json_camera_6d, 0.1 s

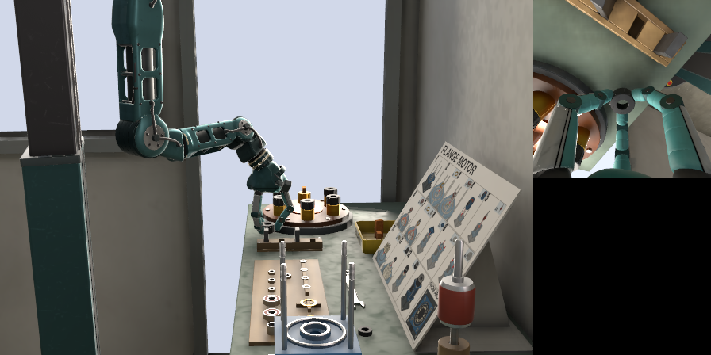R 2 119 1587, 1 97 23, -100 1 0, 29, tips 0 -23 151, 21 12 152, -19 11 151. Camera 505, -2 -97 -23
{"arm": {"position": [0.002, 0.119, 1.587], "rotation": [-0.002, 0.225, -0.974, -1.000, 0.006, 0.004], "gripper": 0.029, "thumb": [0.000, -0.023, 0.151], "index": [0.021, 0.012, 0.152], "middle": [-0.019, 0.011, 0.151]}}

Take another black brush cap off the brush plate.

{"arm": {"position": [0.003, 0.131, 1.590], "rotation": [-0.003, 0.226, -0.974, -1.000, 0.009, 0.005], "gripper": 0.014, "thumb": [0.000, -0.013, 0.147], "index": [0.006, 0.003, 0.145], "middle": [-0.006, 0.004, 0.145]}}
